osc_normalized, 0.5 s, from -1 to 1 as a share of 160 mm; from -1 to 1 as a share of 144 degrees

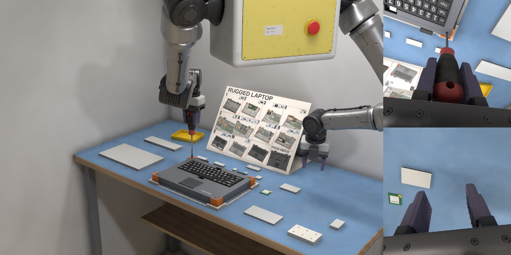R 171 -281 118, 14 -11 -98, -62 -79 0, 52. L 550 47 202, 0 1 -100, 78 63 1, 31. Base. Camera -1154 623 829, 89 -30 -34, -32 -95 -1

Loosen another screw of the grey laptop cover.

[0.000, 0.000, 0.000, 0.000, 0.000, 0.000, -0.11, -0.003, 0.003, 0.000, 0.001, 0.001, 0.056, 1.00, 0.000, 0.000, 0.000]
